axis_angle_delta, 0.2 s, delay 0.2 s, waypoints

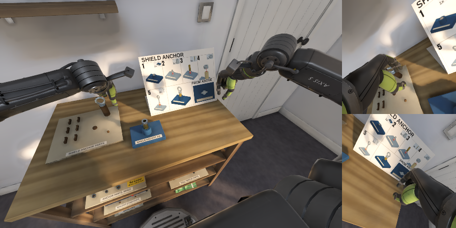R 425 -364 191, 1 0 -100, 100 0 1, 9, tips 15 30 124, 15 63 125, 7 44 74, -10 40 66, -21 39 60. L 580 61 161, 15 -3 -99, -98 -9 -15, 37, tips 15 -21 124, 24 -73 126, 6 -73 125, -10 -40 66, -21 -39 60. Base. Camera 99 -29 498, 66 -23 -71, -33 -94 0

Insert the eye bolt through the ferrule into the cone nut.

right position: 0.0 0.0 0.0; rotation: -0.02 -0.03 -1.00 0.8; thumb: 0.0 0.0 0.0; index: 0.0 0.0 0.0; middle: 0.0 0.0 0.0; little: 0.0 0.0 0.0
left position: 7.1 6.4 -0.4; rotation: 0.25 -0.93 -0.27 3.7; gripper: 3.8; thumb: 0.0 0.0 0.0; index: 0.0 0.0 0.0; middle: 0.0 -0.1 0.0; ring: 0.0 0.0 0.0; little: 0.0 0.0 0.0
base: 0.0 0.0 0.0
